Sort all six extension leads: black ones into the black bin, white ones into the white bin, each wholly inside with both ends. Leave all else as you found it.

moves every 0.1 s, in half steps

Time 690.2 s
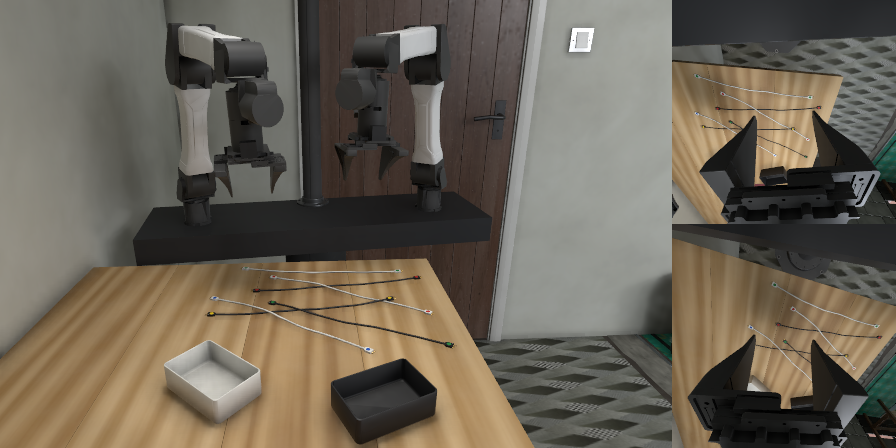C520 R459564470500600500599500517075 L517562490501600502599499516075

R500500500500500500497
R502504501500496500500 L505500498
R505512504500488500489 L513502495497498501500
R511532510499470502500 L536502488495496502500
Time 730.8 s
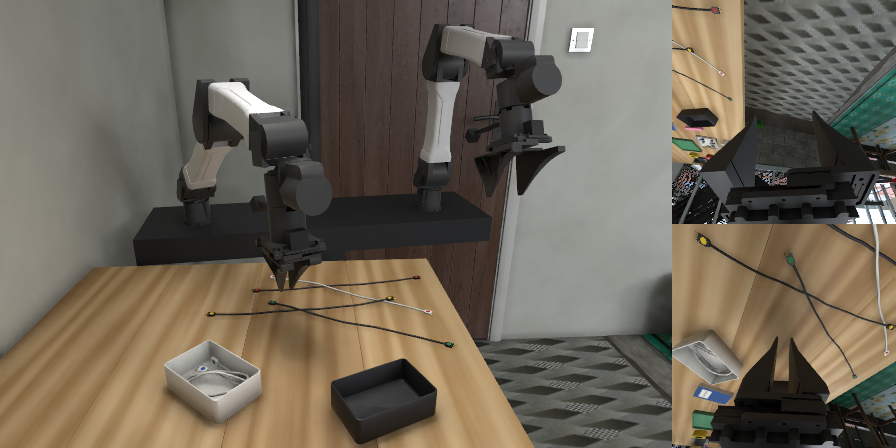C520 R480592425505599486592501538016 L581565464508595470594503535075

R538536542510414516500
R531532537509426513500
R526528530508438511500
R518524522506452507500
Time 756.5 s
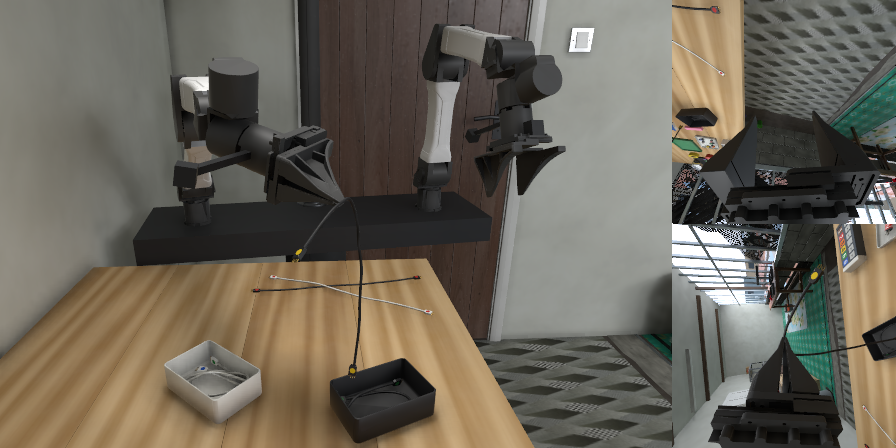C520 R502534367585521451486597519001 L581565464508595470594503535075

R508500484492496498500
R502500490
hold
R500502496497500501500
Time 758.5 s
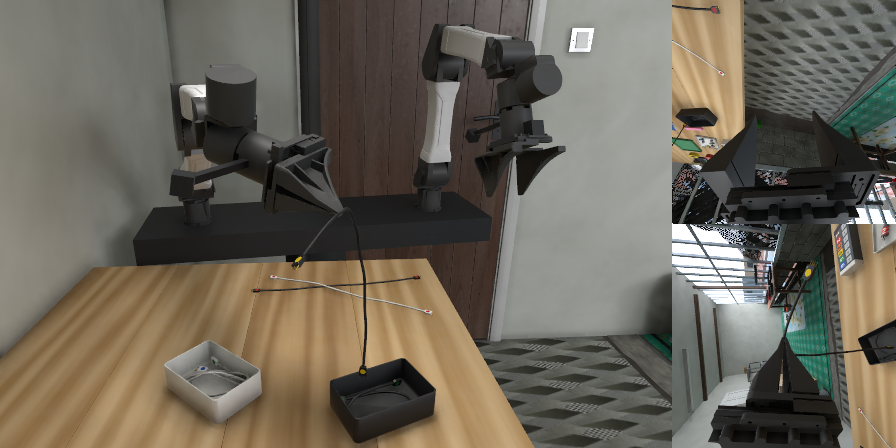C520 R501536365584523451485597520001 L581565464508595470594503535075

R451532515530516516500
R455530521533518514500
R465530528539518507500
R479532534543518498500
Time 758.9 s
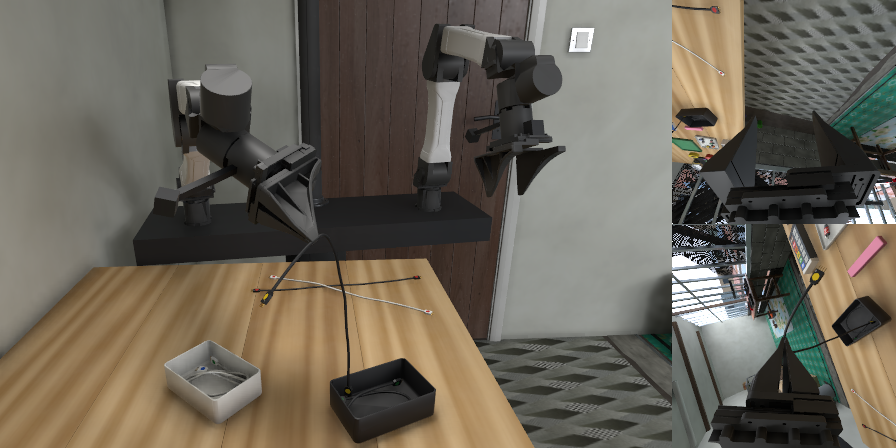C520 R494546369576543452480587545001 L581565464508595470594503535075

R490536540549522490500
R505538540552524485500
R522544542552524483500
R535542539549524481500
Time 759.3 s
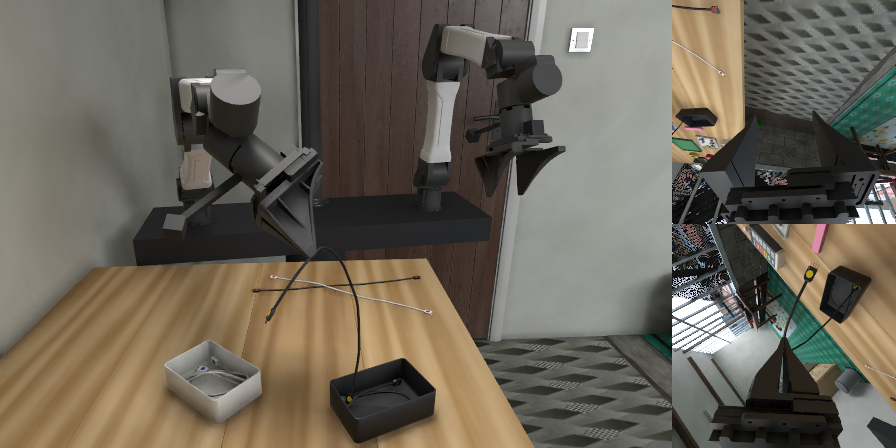C520 R495554376574551456495570571001 L581565464508595470594503535075

R544540534542524480500
R545542530539522483500
R544540529534520485500
R540540523526514488500
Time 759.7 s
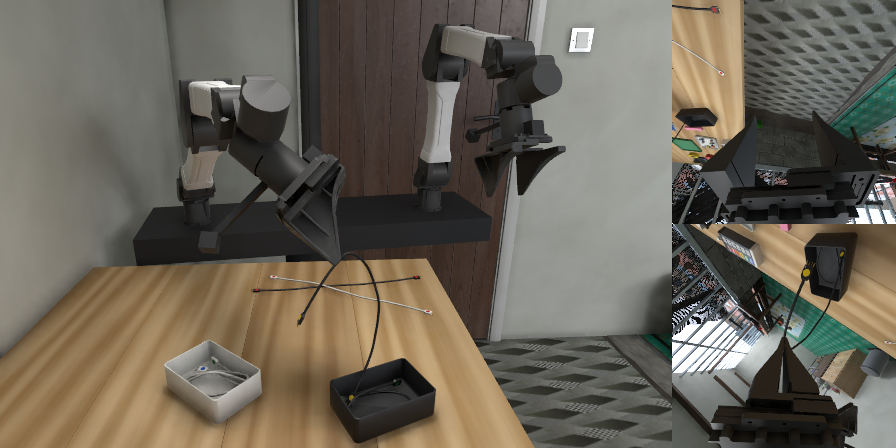C520 R503558381574552457512553584001 L581565464508595470594503535075

R534542518519510492500
R526546515515502496500
R521542512510496498500
R519536507504490497500
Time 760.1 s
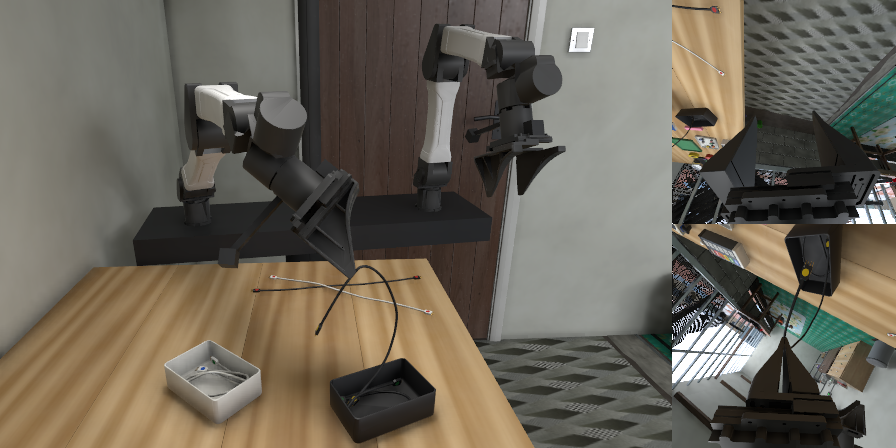C520 R507564383575553461514546588001 L581565464508595470594503535075

R519532502501488494500
R524528500494486493500
R527526499491484491500
R523528493492488489500
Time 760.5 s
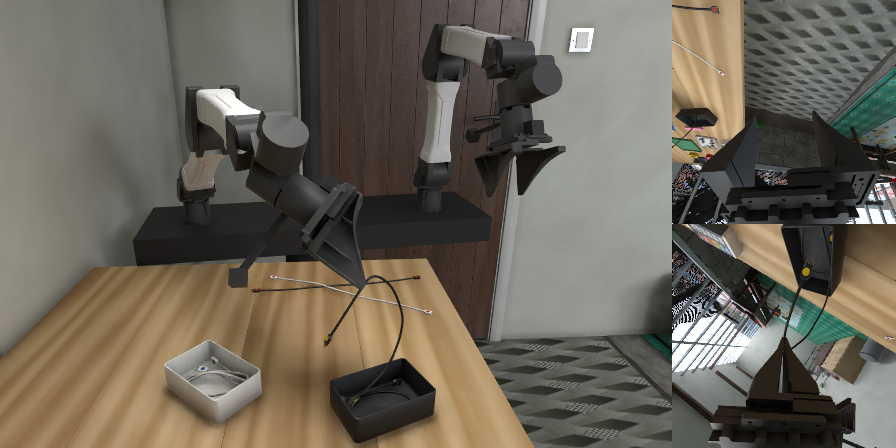C520 R510568383581548465509548587001 L581565464508595470594503535075

R529528494495490487500
R534530489498494486500
R540532490501498483500
R544534492509502482500
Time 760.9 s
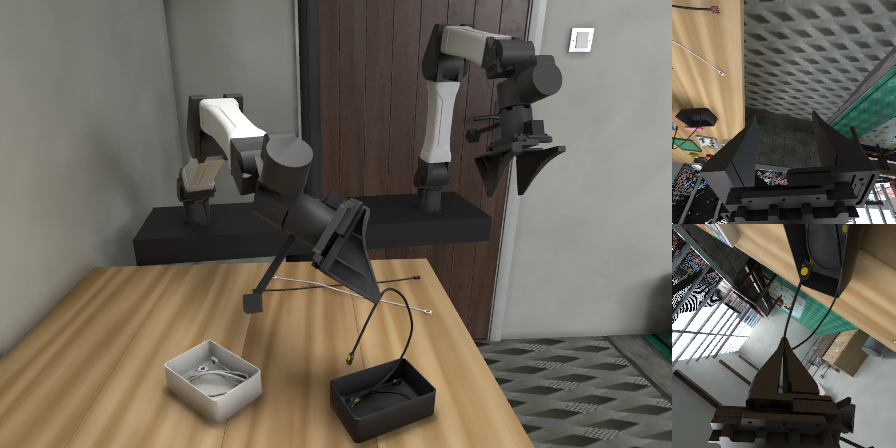C520 R516572382586540467511549587001 L581565464508595470594503535075

R547532494514508480500
R550530497522514477500
R550526502529520476500
R548520505536526475500
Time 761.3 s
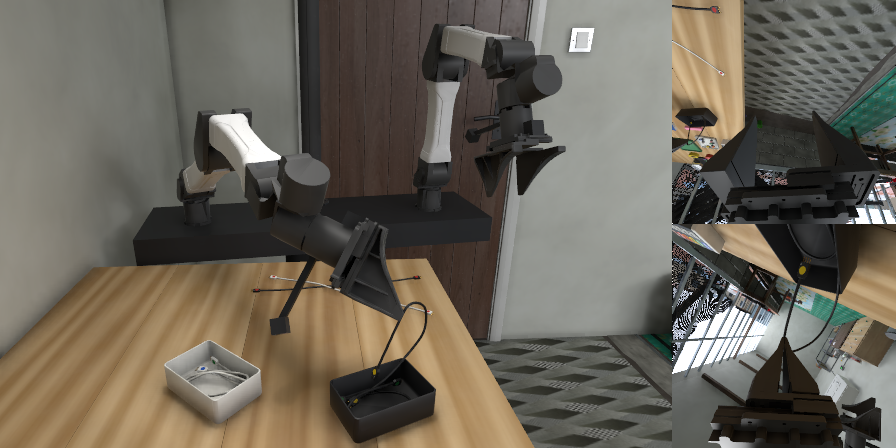C520 R523577381587534464523537590001 L581565464508595470594503535075

R546516506541530475500
R538512509547534476500
R530510512551536476500
R520508514553538476500
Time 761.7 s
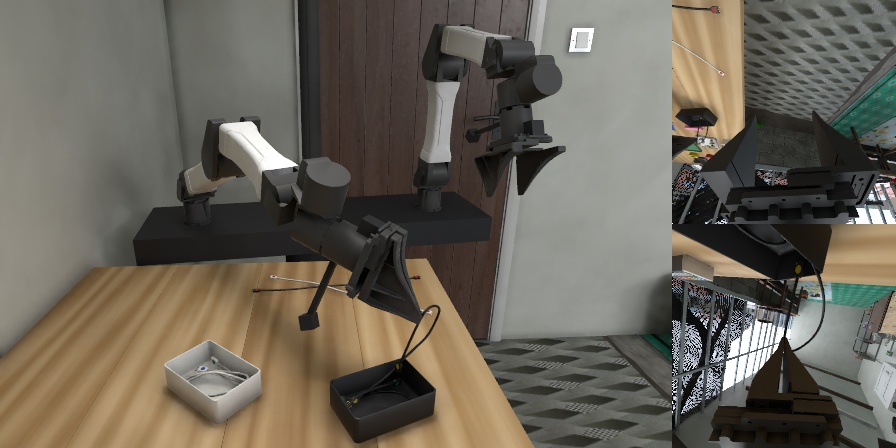C520 R530579383584532455546503589001 L581565464508595470594503535075

R510506516558540476500
R498508513560536475500
R489506510559532473500
R484500506557528469500
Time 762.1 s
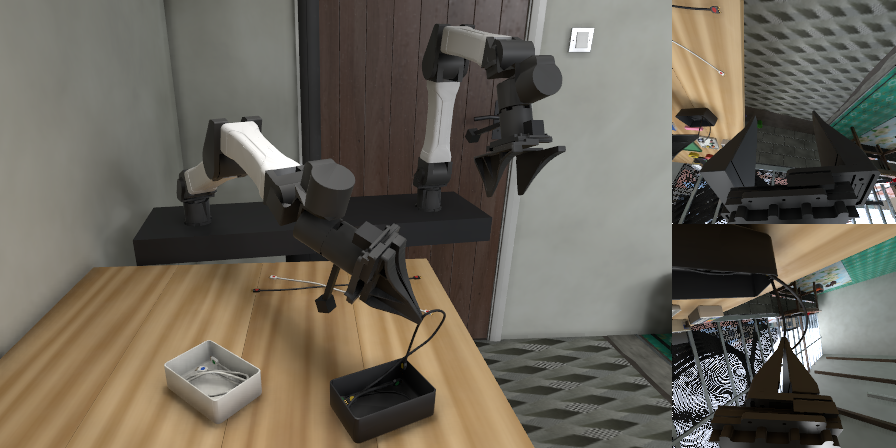C520 R529580385579536451560466572001 L581565464508595470594503535075

R470500497557526467500
R462502487556526465500
R458500480554526466500
R458504476551528467500
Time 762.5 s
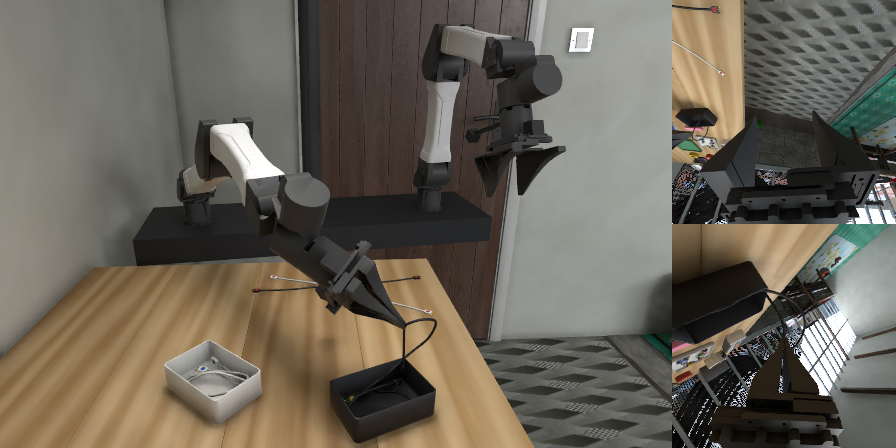C520 R523582383579538451560434545001 L581565464508595470594503535075

R456510475550530468500
R458524476551532471500
R458536480554532475500
R462540482554532479500
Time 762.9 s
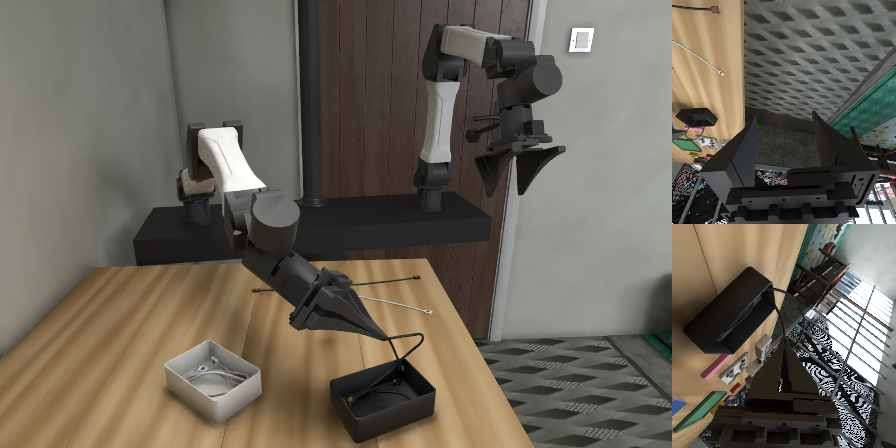C520 R516585379576540448552416511001 L581565464508595470594503535075

R463544485554532484500
R468546489554532488500
R472544493553532490500
R478538496553534492500
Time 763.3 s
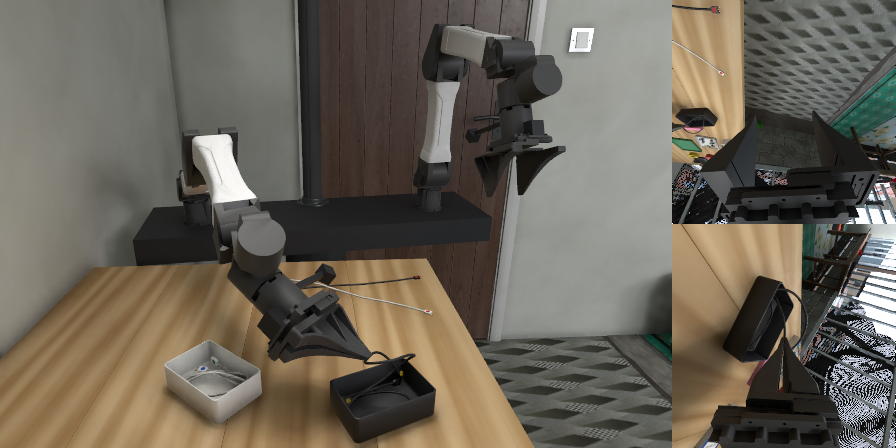C520 R511592378569551449544414475001 L581565464508595470594503535075

R480532500552536493500
R484526501551538495500
R483524499548538496500
R485524495541540497500
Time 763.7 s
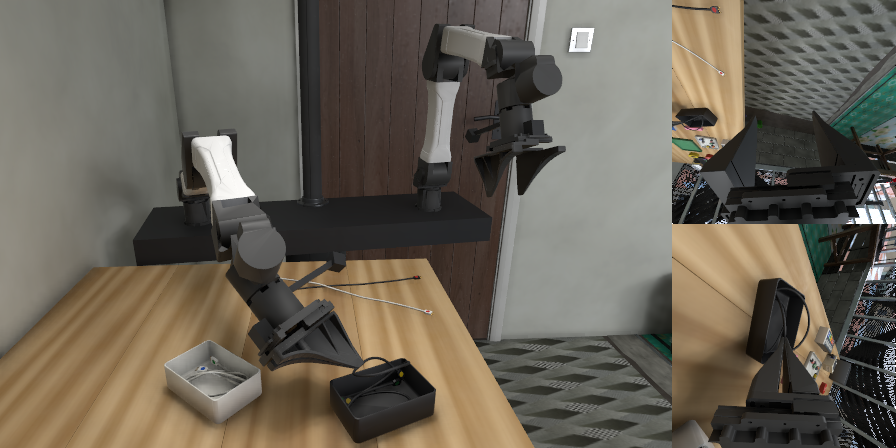C520 R510595378562562451534423446001 L581565464508595470594503535075

R488524492536542499500
R493522488529542500500
R498518486521538499500
R500512487514532498500
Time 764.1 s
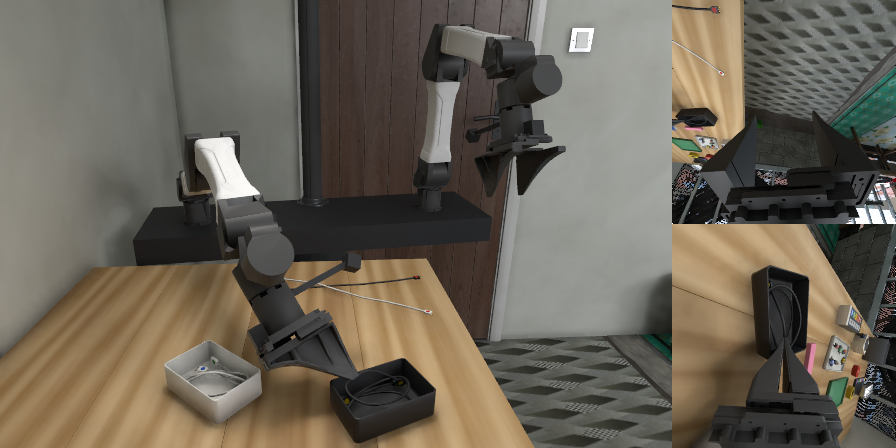C520 R508598376549570448516435426001 L581565464508595470594503535075

R501510489512528499500
R501506494507518499500
hold
hold
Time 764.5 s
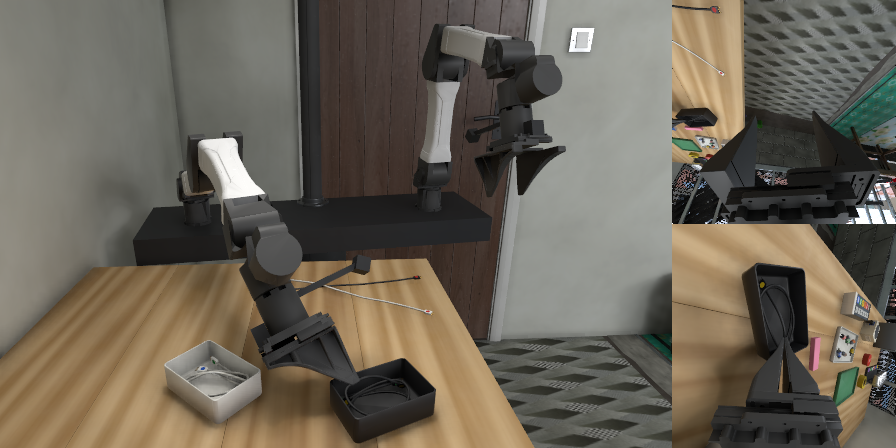C520 R508598374545572446508437422001 L581565464508595470594503535075

hold
hold
hold
hold
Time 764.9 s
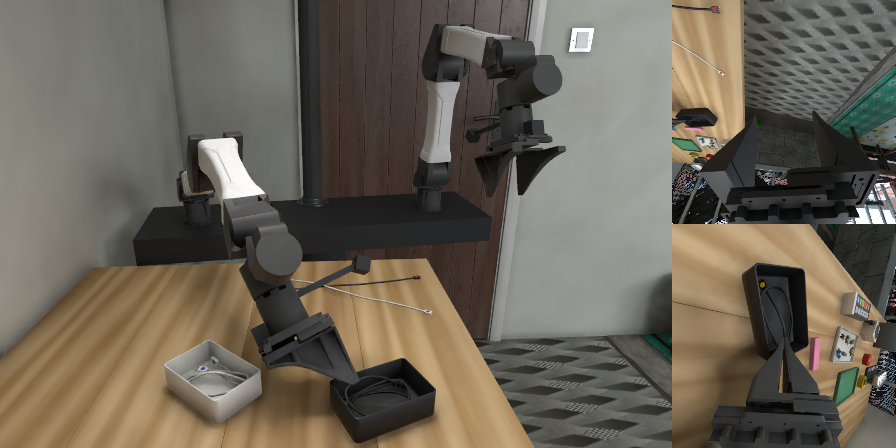C520 R508598374545572447508437422001 L581565464508595470594503535075

hold
hold
hold
hold
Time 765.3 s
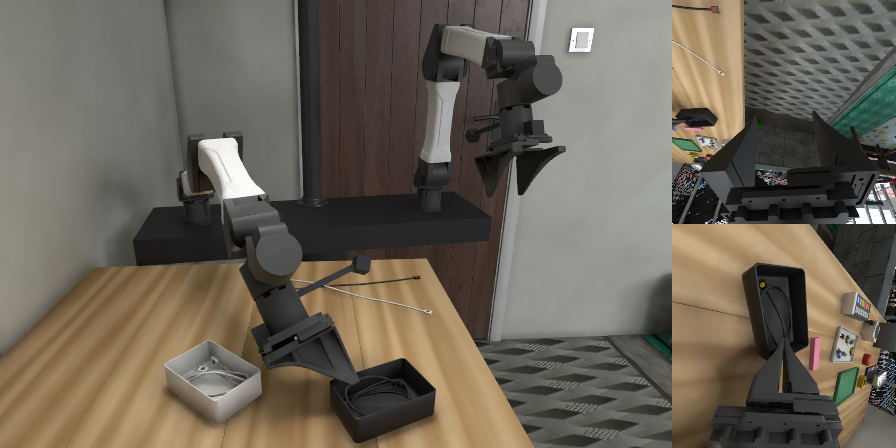C520 R508598374545572447508437422001 L581565464508595470594503535075

hold
hold
R502506501502502501512
hold
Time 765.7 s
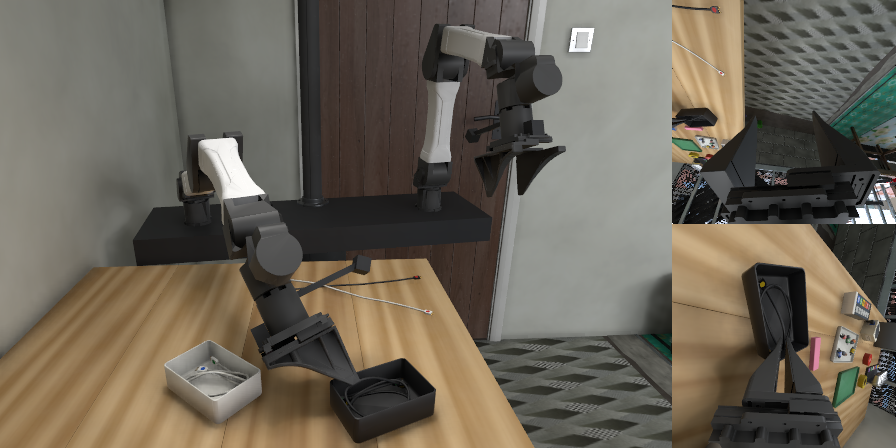C520 R508599374544572447508438422013 L581565464508595470594503535075

R502504501
R502504501500500500500
hold
hold
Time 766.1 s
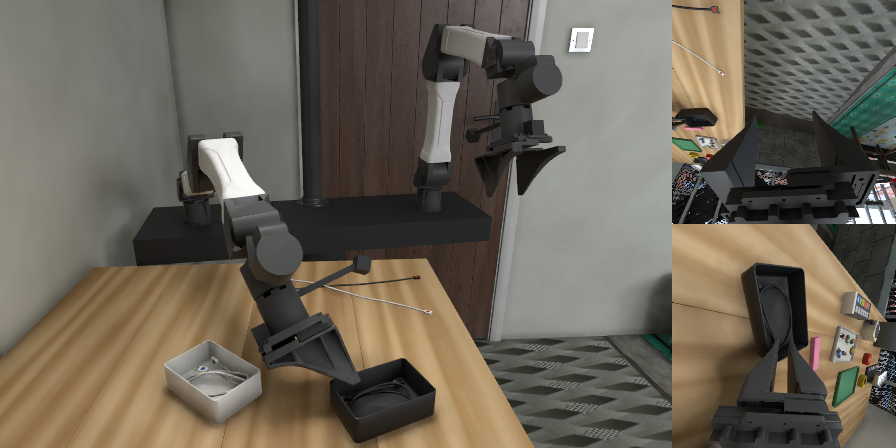C520 R508598374544572446507437422013 L581565464508595470594503535075

hold
hold
hold
R497498507500496504500
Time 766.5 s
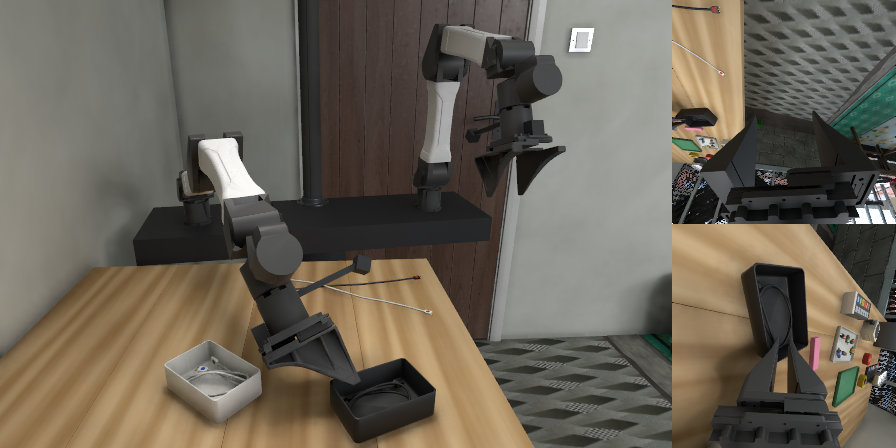C520 R507598374544572446507437422013 L581565464508595470594503535075

R490488513499492511500
R483476523496486518500
R476458526494482522500
R470438530495482520500
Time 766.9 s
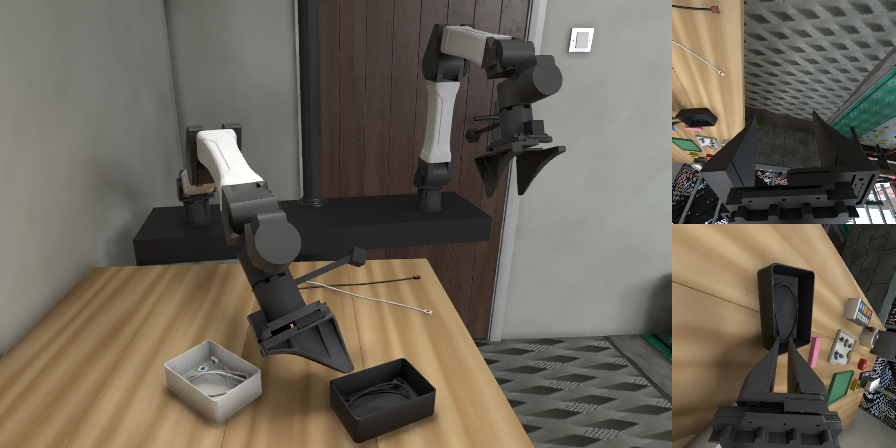C520 R504595378541575449520438424013 L581565464508595470594503535075

R465426532496486514500
R460422538497490512500
R460428547497488512500
R467448571497472521500
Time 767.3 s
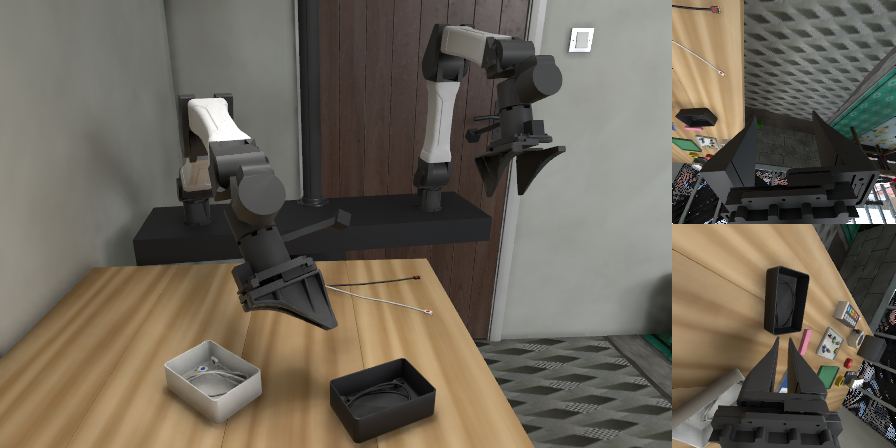C520 R499582385540577451531438428013 L581565464508595470594503535075

R473476591495452533500
R472500611495436544500
R479512625495424548500
R486514633495418548500
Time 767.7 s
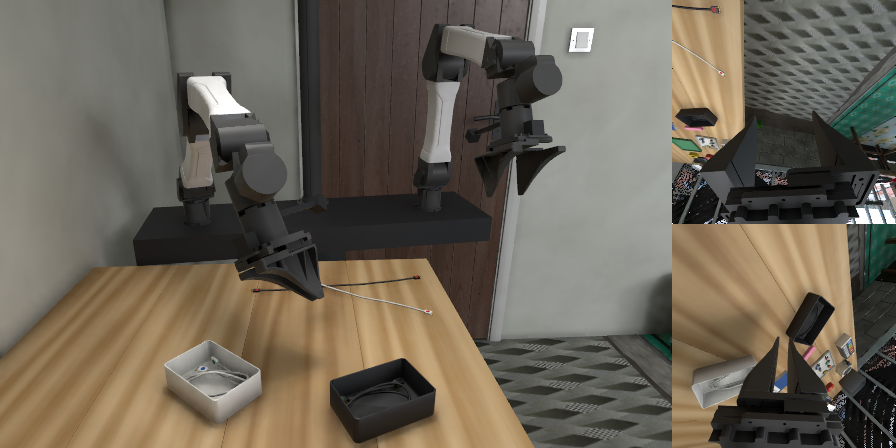C520 R494583404535586463570450449013 L581565464508595470594503535075

R489514632493414548500
R488514629494412546500
R485518630495410544503
R482520631496408542500
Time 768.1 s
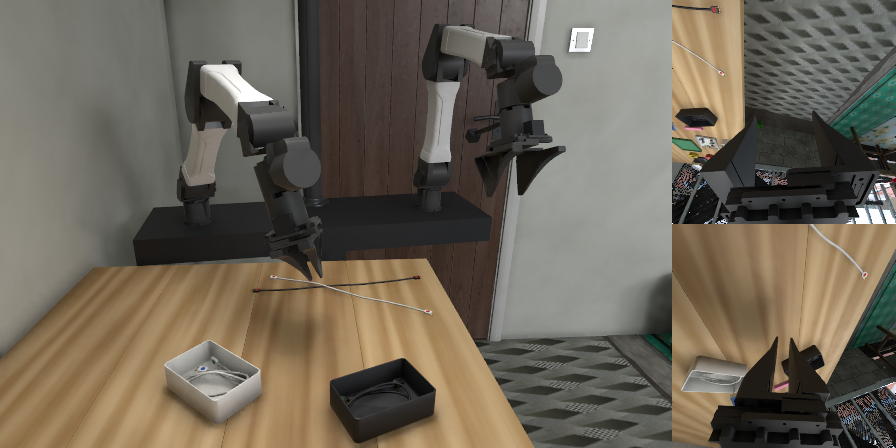C520 R493586423528593475594469489016 L581565464508595470594503535075

R481520635496406540500
R481522630499404539500
R483524620500406538500
R484532610502408534500
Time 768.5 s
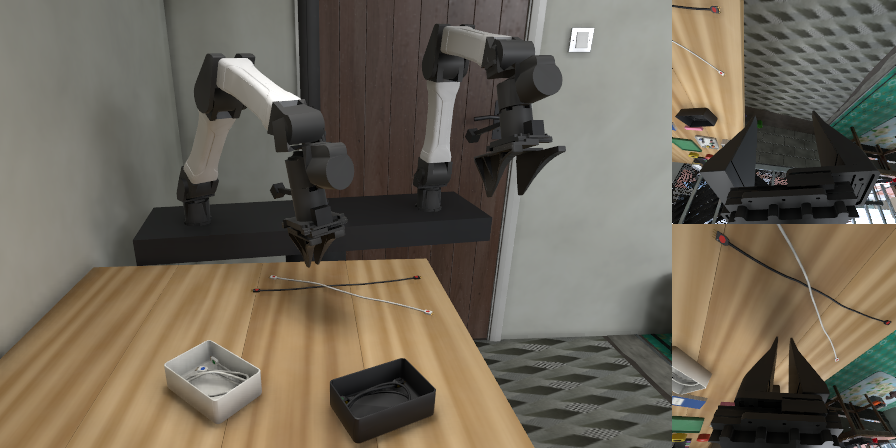C520 R490591448514598488587494549016 L581565464508595470594503535075

R483538601503412530500
R486540586503422526500
R489538570503434521500
R491532551503450517500
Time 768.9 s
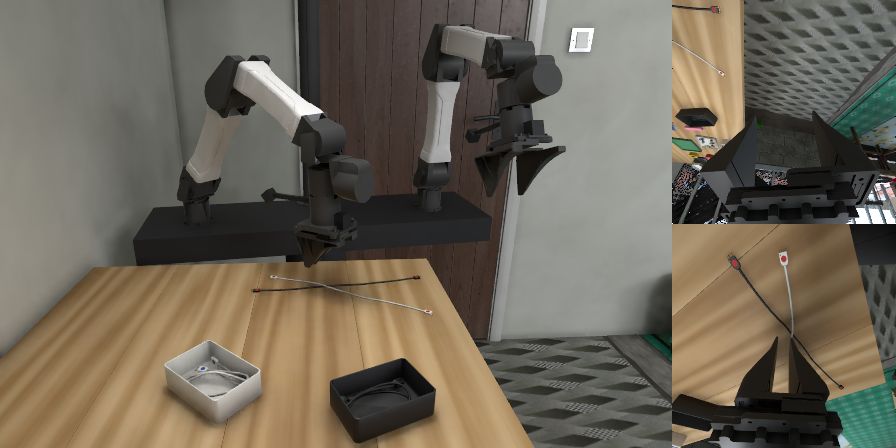C520 R488598461503600494560502580016 L581565464508595470594503535075

R495522535501464512500
R497514521501478507500
R498512513500488504500
hold
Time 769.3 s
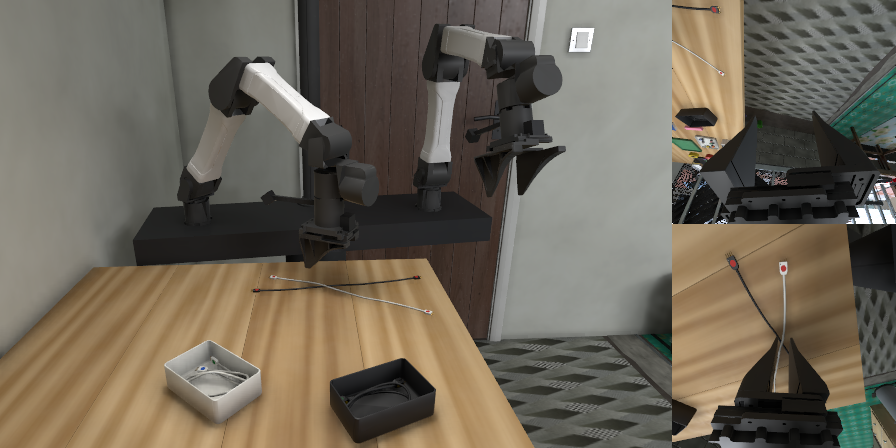C520 R488600466499600495546504588016 L581565464508595470594503535075

hold
hold
R497516501501496503500
R497528501501494503500
R499540502499492502500
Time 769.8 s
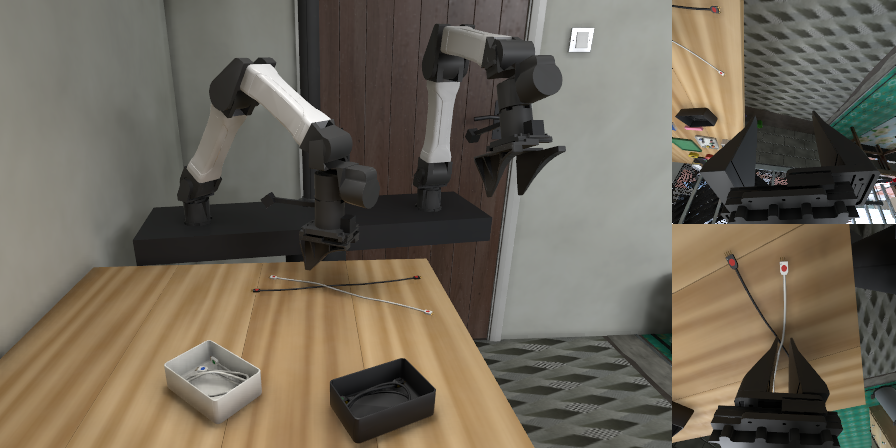C520 R488602466499600496545504589016 L581565464508595470594503535075

R499544502500492500500
R499542502500494500500
R501538503
R501532503
